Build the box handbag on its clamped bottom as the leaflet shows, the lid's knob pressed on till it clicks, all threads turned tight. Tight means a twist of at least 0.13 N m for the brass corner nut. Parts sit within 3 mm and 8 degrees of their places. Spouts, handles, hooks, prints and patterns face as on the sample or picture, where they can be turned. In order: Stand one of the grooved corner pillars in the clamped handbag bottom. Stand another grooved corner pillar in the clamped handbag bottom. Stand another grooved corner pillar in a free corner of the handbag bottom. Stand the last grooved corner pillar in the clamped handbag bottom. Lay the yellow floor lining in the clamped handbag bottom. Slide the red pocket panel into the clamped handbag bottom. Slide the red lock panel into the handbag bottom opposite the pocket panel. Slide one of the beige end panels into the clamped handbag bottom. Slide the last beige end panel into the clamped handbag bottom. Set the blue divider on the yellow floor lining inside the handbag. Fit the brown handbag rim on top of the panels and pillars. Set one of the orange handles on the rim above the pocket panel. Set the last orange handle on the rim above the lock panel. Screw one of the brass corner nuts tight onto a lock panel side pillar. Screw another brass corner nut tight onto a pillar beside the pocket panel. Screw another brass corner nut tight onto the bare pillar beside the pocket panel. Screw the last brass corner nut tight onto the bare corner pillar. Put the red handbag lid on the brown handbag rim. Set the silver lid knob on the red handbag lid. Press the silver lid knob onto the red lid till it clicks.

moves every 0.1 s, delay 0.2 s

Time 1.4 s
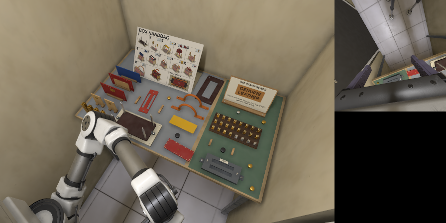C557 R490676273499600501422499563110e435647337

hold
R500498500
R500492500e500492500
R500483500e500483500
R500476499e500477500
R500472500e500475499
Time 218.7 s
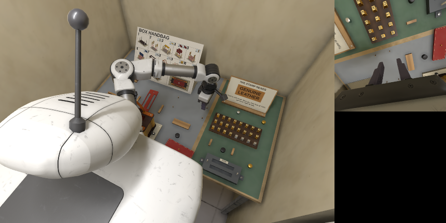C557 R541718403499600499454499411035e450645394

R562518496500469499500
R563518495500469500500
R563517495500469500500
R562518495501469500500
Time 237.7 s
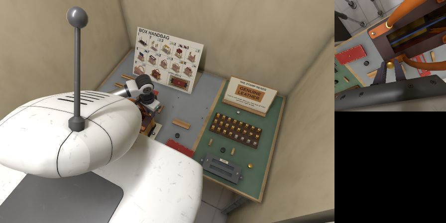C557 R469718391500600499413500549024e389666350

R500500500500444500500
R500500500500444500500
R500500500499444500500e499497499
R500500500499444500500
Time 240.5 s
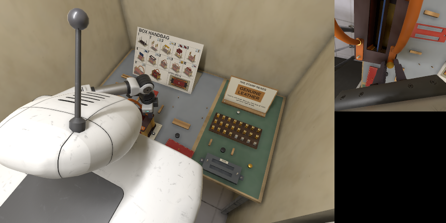C557 R469718391500600499501501600019e393639348

R500499500500555500500
R500499500500556500500e495516501
R500499500500556499500
R500499500501556499500
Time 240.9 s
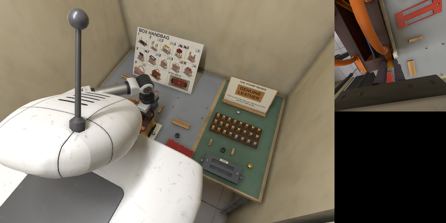C557 R469718391500600499559501581018e392642348

R500499500501556499500
R500499500501556500500
R500499500500556500500
R500499500500556499500
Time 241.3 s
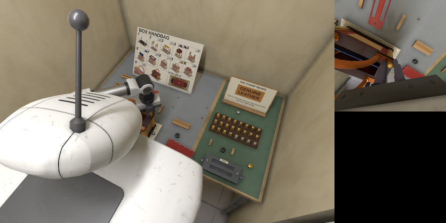C557 R469718391500600499600500505018e390649349

R500499500500556499500
R500499500500556499500
R500499500500557500500
R500499500500557500500
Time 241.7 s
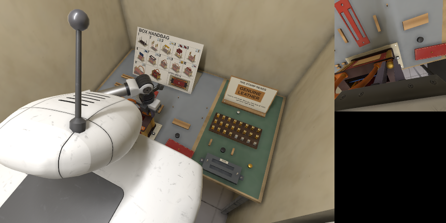C557 R469718391500600499574499433018e390654349

R500499500500556499500e498512500
R500499500500556499500
R500499500500556499500
R500499500501556500500
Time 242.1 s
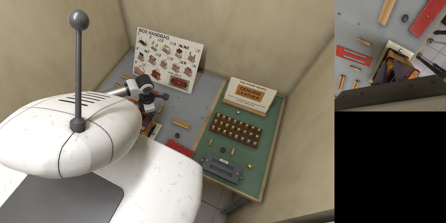C557 R469718391500600499514499401018e389657350

R500499500501556500500
R500499500501556500500
R500499500500556500500
R500499500500556499500e499511500
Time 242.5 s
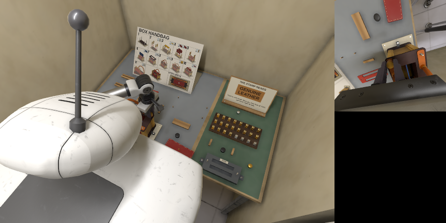C557 R469718391500600499432499427018e389661350

R500499500500557499500
R500499500500557500500
R500499500501556500500
R500499500501556499500
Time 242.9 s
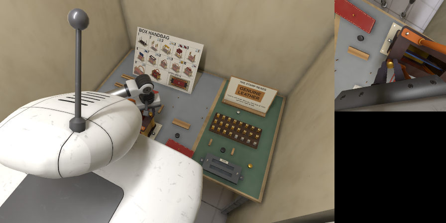C557 R469718391500600499400500498018e389665350

R500499500500556499500
R499499500500553500500
R500499500500534500500
R500499500500514500500
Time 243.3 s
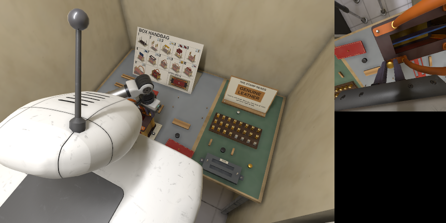C557 R469718391500600499421500562018e389666350

hold
hold
R499499500500496500510
R499499500500489500507
